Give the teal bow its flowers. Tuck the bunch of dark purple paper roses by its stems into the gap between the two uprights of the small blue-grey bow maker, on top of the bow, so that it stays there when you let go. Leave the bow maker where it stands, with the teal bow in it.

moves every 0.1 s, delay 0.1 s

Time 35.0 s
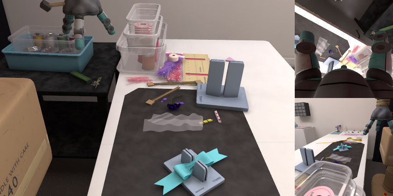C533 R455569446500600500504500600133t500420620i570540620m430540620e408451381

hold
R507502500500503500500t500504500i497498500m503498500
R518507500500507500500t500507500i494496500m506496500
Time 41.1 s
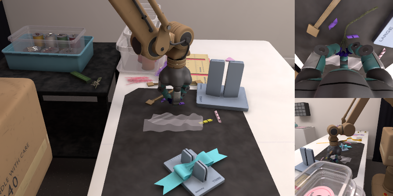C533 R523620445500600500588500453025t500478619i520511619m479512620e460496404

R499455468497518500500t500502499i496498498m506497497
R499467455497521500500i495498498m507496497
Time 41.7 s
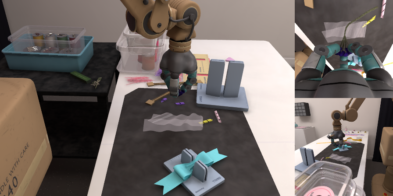C533 R522603419498600495563498422024t500479619i519511620m479512620e456480389

R498500441497521502500i495499497
R498500440497521502500i496499497
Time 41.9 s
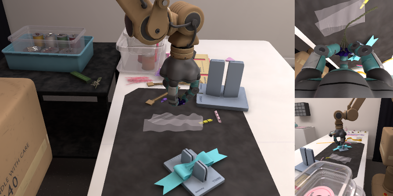C533 R521603406497600494551497414024t500479619i519511619m479512620e457478383

R498501440497521502500i496499498
R498503440497521502500i496499498
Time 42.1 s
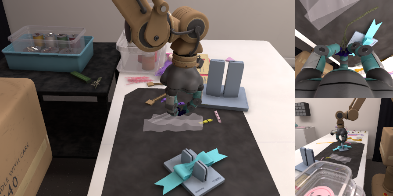C533 R521603394494600493537496407024t500479619i519511619m480512620e458477377

R499507442497520502500
R499514448498515502500
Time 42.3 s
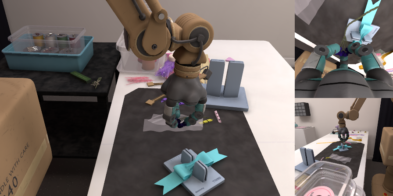C533 R521604382492599493523495403024t500479619i519511619m480512620e460478372

R499521458499509501500i495499498
R499522474499504501500i495499498
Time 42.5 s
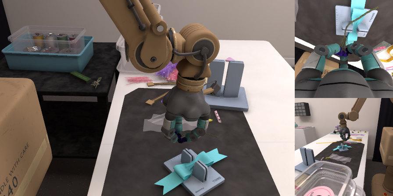C533 R520606374490599493515494401024t500479619i519511619m480512620e461479369

R499520487i495499498
R500513496i495499498
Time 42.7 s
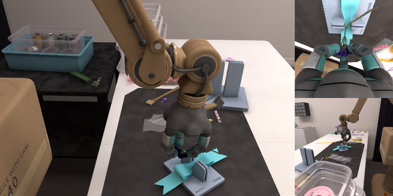C533 R520611367489599493511494401024t500479619i519511619m480512620e464482366

R500505499i496499498
R500501500i496499498
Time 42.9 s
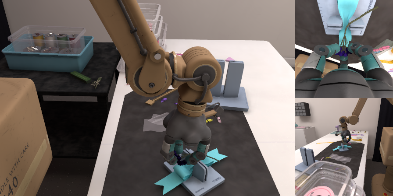C533 R520615366489599492511493401024t500479619i519511619m480512620e466485366

Ri496499498
Ri496499498
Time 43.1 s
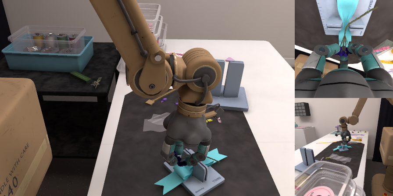C533 R520615366489599492511493401024t500479619i519511619m480512620e466485366

Ri496499498
R499501500i496499498
R501509500501500498500i496499498
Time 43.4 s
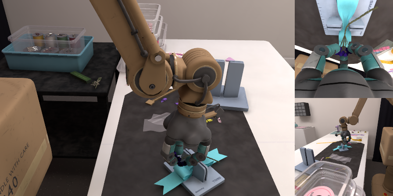C533 R520615366489599492511493401024t500479619i519511619m480512620e466485366

R502518500502500497500i496499498
R502520500i496499498
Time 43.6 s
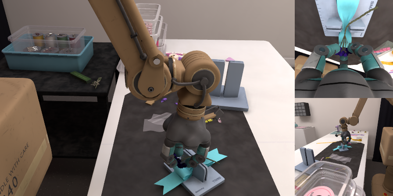C533 R521618366491599493511494401024t500479619i519511619m480512620e468487366

R501516500i496499498
R500509500500500499500i496499498
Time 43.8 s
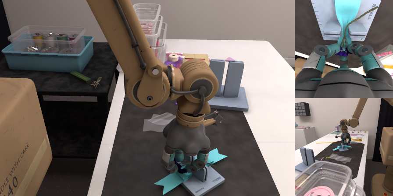C533 R521621366491599494511495401024t500479619i519511619m480512620e469489366

Ri496499498
Ri496499498
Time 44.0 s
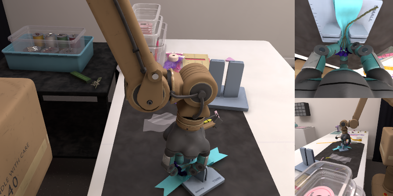C533 R521623366492599494511495401024t500479619i519511619m480512620e470491366

Ri496499498
Ri496499498m506496496
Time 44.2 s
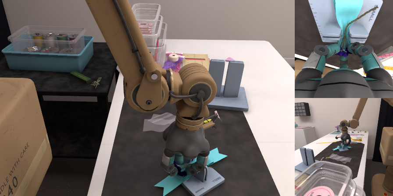C533 R521623366492600494511495401024t500479619i519511619m480512620e470490366

Rt500501499i498500499m503498498
Rt500499500i501500500m499500500
hold
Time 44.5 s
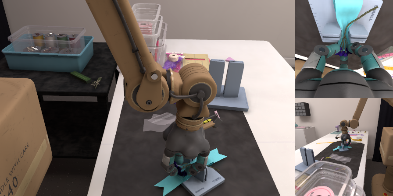C533 R521623366492600494511495401025t500478619i519511620m479512620e470490366

Rt500499500i501501500m499500500
Rt500498500
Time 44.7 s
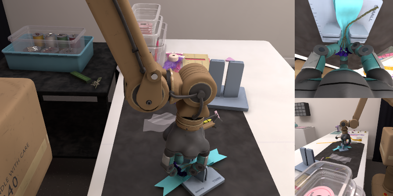C533 R521623366492600494511495401026t500478619i520512620m478513620e470490366

Rt500497500i503501500m498501500
Rt500496500i504502500m497502499
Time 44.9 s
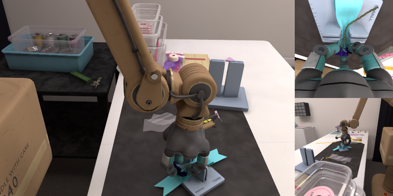C533 R521623366492600494511495401028t500477619i521512620m478513620e470490366

hold
Rm498501500
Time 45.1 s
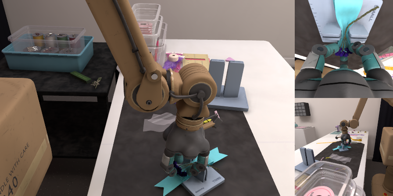C533 R521623366492600494511495401032t500474619i522513619m477514620e470490366

R500499500t500498501
R500492500
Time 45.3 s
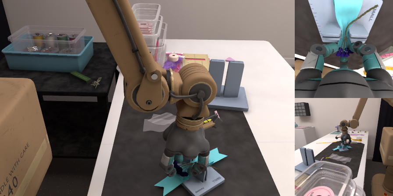C533 R521623366492600494511495401034t500473619i524514620m475514620e470490366

R500483500
R500470500501500499500
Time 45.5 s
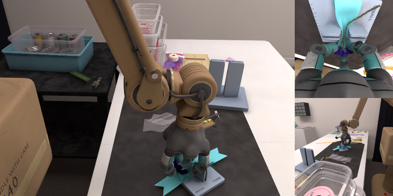C533 R521621366492599494511495401035t500472619i524514620m475514620e468488366

R500461501502500498500
R502456502503500496500
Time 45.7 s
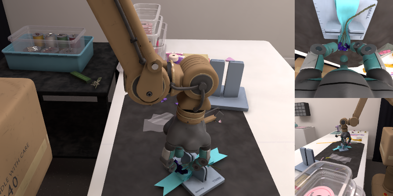C533 R521614366493600495511495401036t500472620i524514620m475514620e464482365

R504456503504500495500
R505461503503500496500
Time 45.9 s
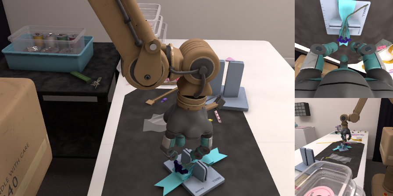C533 R522605367496600497511497401036t500472620i524514620m475514620e458475364

R504469503502500497500
R503482502502500498500
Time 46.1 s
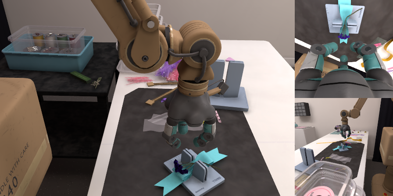C533 R522599367498600499511499401036t500472620i524514620m475514620e455472364

R501493501
hold
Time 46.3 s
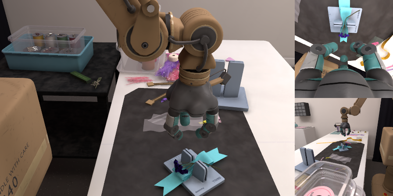C533 R523594368500600500511500401036t500472620i524514620m475514620e452470364

hold
hold
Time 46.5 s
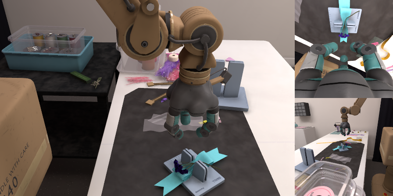C533 R523594368500600500511500401036t500472620i524514620m475514620e452470364

hold
hold
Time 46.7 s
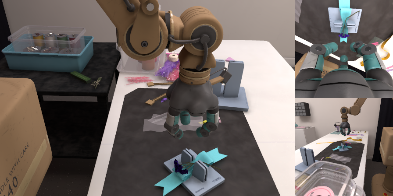C533 R523594368500600500511500401036t500472620i524514620m475514620e452470364

hold
hold
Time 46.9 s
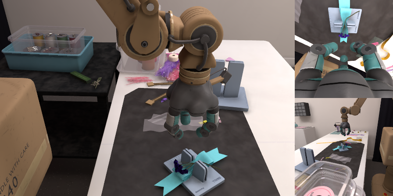C533 R523594368500600500511500401036t500472620i524514620m475514620e452470364

hold
hold
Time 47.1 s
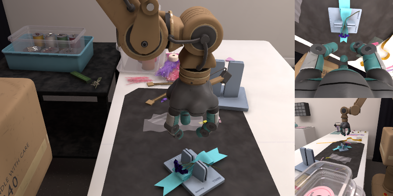C533 R523594368500600500511500401036t500472620i524514620m475514620e452470364

done
